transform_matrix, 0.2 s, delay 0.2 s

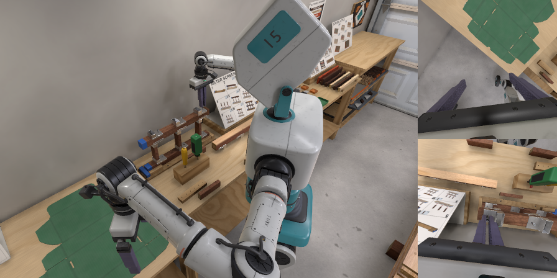R 486 -412 260, -1 0 -100, 47 88 -1, 8. L 346 455 383, 0 0 -100, 33 -94 0, 128. Base. Camera 63 718 1020, 25 -72 -64, -95 -32 -1
right matrix: -0.881 0.474 -0.012 0.486 0.474 0.881 -0.002 -0.412 0.009 -0.008 -1.000 0.260; gripper: 0.008
left matrix: 0.943 0.334 0.002 0.346 0.334 -0.943 0.003 0.455 0.003 -0.002 -1.000 0.383; gripper: 0.128
base: 0.000 0.000 0.000

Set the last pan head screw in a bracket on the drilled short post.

right matrix: -0.881 0.474 -0.009 0.486 0.474 0.881 -0.002 -0.412 0.007 -0.006 -1.000 0.249; gripper: 0.000
left matrix: 0.943 0.333 0.002 0.346 0.333 -0.943 0.003 0.455 0.003 -0.002 -1.000 0.383
